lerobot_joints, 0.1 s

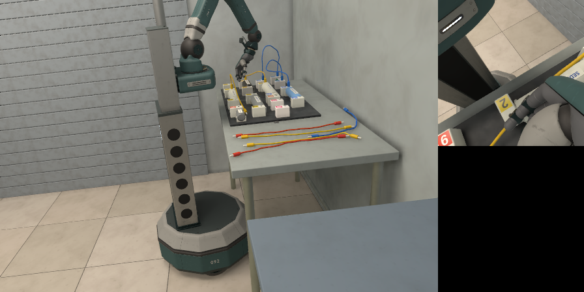R joints -22 25 124 60 -79, 314 69 981, -24 -73 -64, -43 67 -60, 15, tips 15 26 124, 15 68 125, 6 43 74. Torso joints 686. Base. Camera -169 -1700 1371, 16 91 -39, 97 -22 -10
{"j1.pos": -21.8, "j2.pos": 25.1, "j3.pos": 123.8, "j4.pos": 59.9, "j5.pos": -78.6, "grip.pos": 15, "thumb_x.pos": 15.2, "thumb_y.pos": 25.8, "thumb_z.pos": 124.3, "index_x.pos": 15.1, "index_y.pos": 67.6, "index_z.pos": 125.3, "middle_x.pos": 6.5, "middle_y.pos": 43.5, "middle_z.pos": 74.2, "t1.pos": 686.1, "forward.pos": 0.0, "left.pos": 0.0, "turn_left.pos": 0.0}

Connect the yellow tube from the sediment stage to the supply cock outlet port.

{"j1.pos": -17.4, "j2.pos": 23.7, "j3.pos": 128.7, "j4.pos": 55.3, "j5.pos": -97.0, "grip.pos": 16, "thumb_x.pos": 15.3, "thumb_y.pos": 25.5, "thumb_z.pos": 124.4, "index_x.pos": 15.7, "index_y.pos": 68.1, "index_z.pos": 125.7, "middle_x.pos": 6.4, "middle_y.pos": 43.5, "middle_z.pos": 74.2, "t1.pos": 686.1, "forward.pos": -0.1, "left.pos": 0.0, "turn_left.pos": 0.0}
